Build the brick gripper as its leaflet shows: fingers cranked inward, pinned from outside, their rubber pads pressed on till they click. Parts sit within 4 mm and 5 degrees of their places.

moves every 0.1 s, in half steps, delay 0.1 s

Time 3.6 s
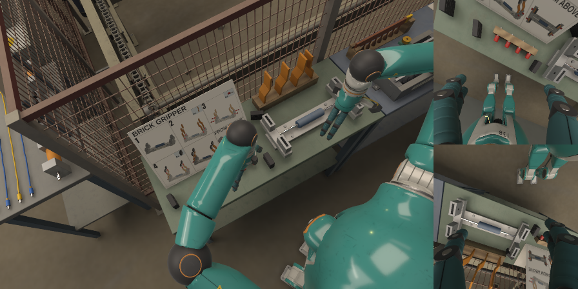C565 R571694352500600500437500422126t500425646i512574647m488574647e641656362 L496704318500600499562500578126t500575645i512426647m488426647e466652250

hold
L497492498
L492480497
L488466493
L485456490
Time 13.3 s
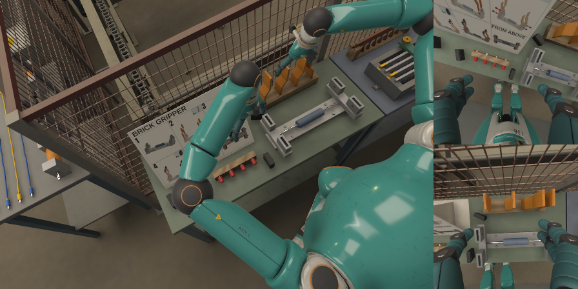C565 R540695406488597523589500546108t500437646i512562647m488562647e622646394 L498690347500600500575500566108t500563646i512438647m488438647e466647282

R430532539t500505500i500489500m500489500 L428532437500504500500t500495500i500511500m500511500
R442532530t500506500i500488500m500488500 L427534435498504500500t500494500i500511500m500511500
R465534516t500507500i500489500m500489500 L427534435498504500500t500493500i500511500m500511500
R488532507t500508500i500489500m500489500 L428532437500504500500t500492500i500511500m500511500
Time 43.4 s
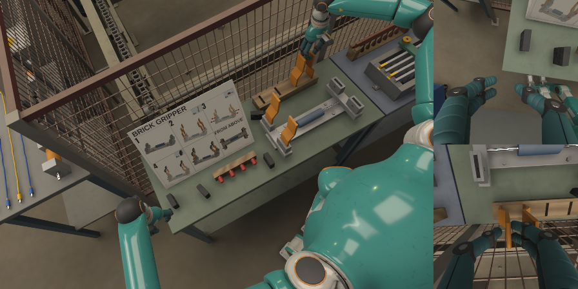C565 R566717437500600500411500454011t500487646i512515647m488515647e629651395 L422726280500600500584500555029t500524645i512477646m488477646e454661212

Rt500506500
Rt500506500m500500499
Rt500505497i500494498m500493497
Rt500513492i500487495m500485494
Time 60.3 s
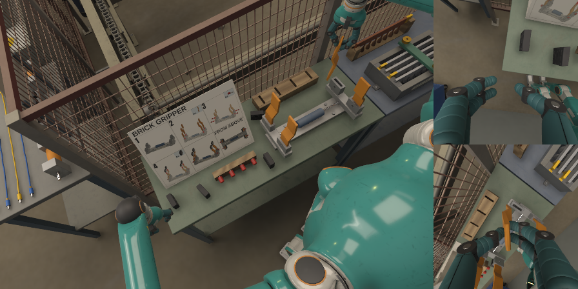C565 R584690420500600500595500467002t500492645i512510646m488511646e650647387 L422726280500600500584500555029t500524645i512477646m488477646e454661212

R523490488500442500500
R523490488500442500500
R525492488500442500500
R523492490502444500500
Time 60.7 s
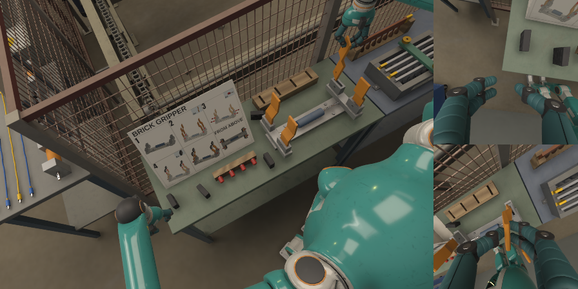C565 R588688418500600500600500506002t500492645i512510646m488511646e654648385 L422726280500600500584500555029t500524645i512477646m488477646e454661212

R520494493502450500500
R516500493500460500500
R508510495500478500500
R504516498
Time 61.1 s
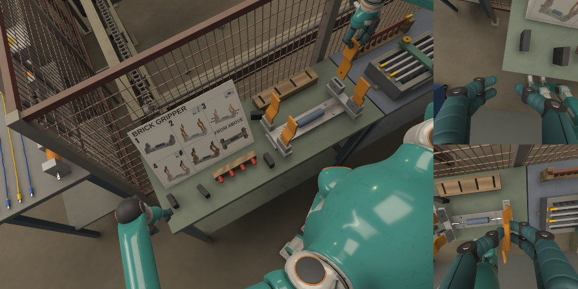C565 R593689417499600500590500544002t500492645i512510646m488511646e659648383 L422726280500600500584500555029t500524645i512477646m488477646e454661212

R502514498
R500510500500500500500
R500506500
R500506500t500523487i500478489
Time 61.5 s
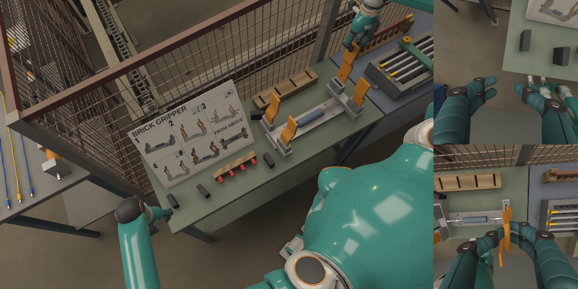C565 R593692417499600500589500545002t500492645i512510646m488511646e659649382 L422726280500600500584500555029t500524645i512477646m488477646e454661212

R500506498
R500504498
R500500500
hold
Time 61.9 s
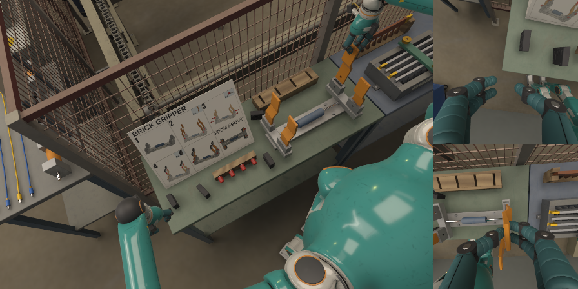C565 R593694417500600500589500545002t500492645i512510646m488511646e660649382 L422726280500600500584500555029t500524645i512477646m488477646e454661212

hold
hold
hold
R498498498
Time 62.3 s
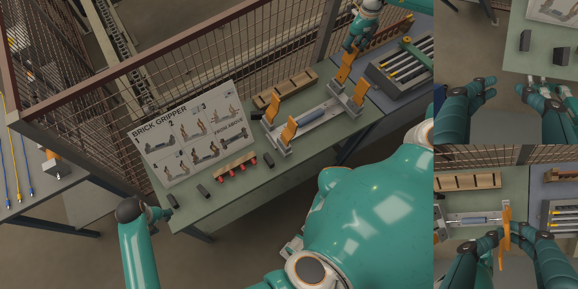C565 R593694417499600500589500545002t500492645i512510646m488511646e660649382 L422726280500600500584500555029t500524645i512477646m488477646e454661212

R498502496
R498506494
R498508496
R500506498
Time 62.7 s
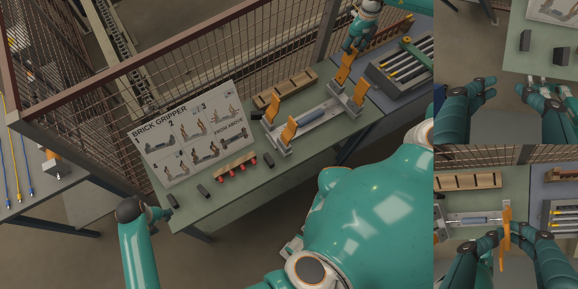C565 R593696416499600500589500545002t500492645i512510646m488511646e660649382 L422726280500600500584500555029t500524645i512477646m488477646e454661212

R500506500
R498506500
R496504496
R494502494
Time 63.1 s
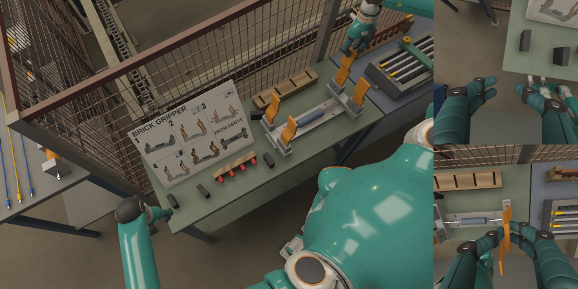C565 R593698416499600500589500545002t500492645i512510646m488511646e660650382 L422726280500600500584500555029t500524645i512477646m488477646e454661212

R492502495
R492502497
R492500497e494492500
R490500495
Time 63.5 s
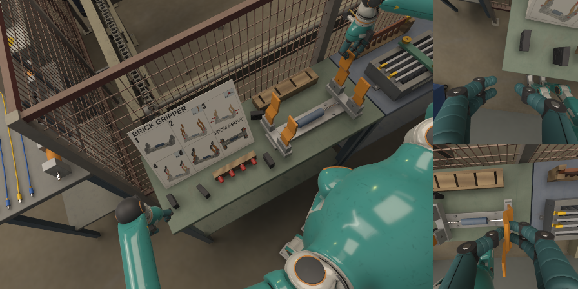C565 R591699415500600500589500545002t500492645i512510646m488511646e659650383 L422726280500600500584500555029t500524645i512477646m488477646e454661212

R490500495
R494504496
R496504496500498500500
R496506496
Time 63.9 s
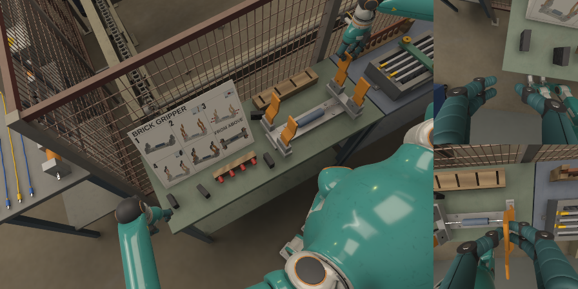C565 R589700414500600500589500545002t500491645i512510646m488510646e658649383 L422726280500600500584500555029t500524645i512477646m488477646e454661212

R498506498
R500506500
R502506500
R502508500
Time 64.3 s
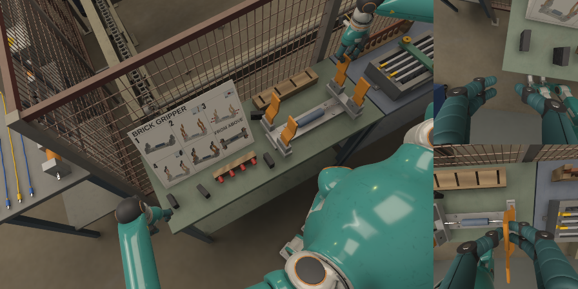C565 R589702414500600500589500546002t500491645i512510646m488510646e658649383 L422726280500600500584500555029t500524645i512477646m488477646e454661212

R500508500
R500506500
R500506500
R500506500
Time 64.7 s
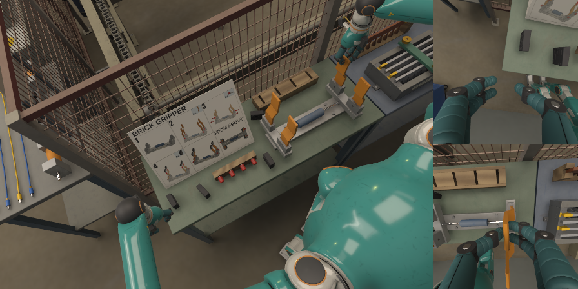C565 R589704414500600500589500546002t500491645i512510646m488510646e658650383 L422726280500600500584500555029t500524645i512477646m488477646e454661212

R500506500
R502506500
R502508498
R500506498
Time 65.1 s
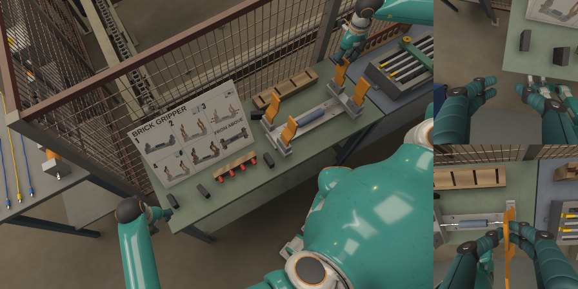C565 R589707414500600500589500546002t500491645i512510646m488510646e659650383 L422726280500600500584500555029t500524645i512477646m488477646e454661212

R500502500
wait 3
R500498500
hold
hold
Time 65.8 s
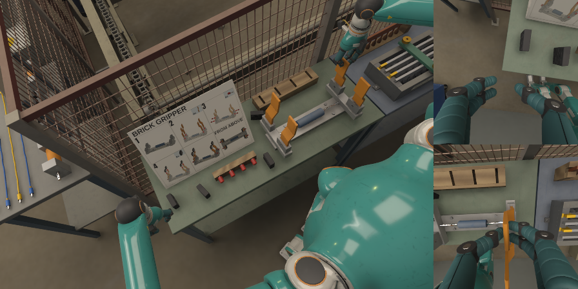C565 R589707414500600500589500546002t500491645i512510646m488510646e658650383 L422726279500600500584500555029t500524645i512477646m488477646e454661212

R500498500
R500496500
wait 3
R500500500t500516492i500484492m500485493
Rt500505498i500495498m500495498
Rt500499500i500501500m500501500
Rt500498500i500502500m500503500
Rt500497500i500504500m500504500
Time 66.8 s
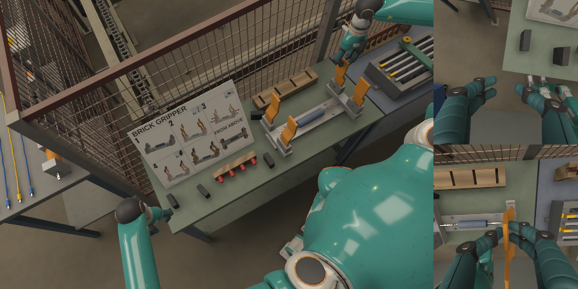C565 R589707414500600500589500546006t500489646i512512647m488512646e659650383 L422726279500600500584500555029t500524645i512477646m488477646e454661212

Rt500497500i500504500m500504500
Rt500497499m500502500
hold
hold
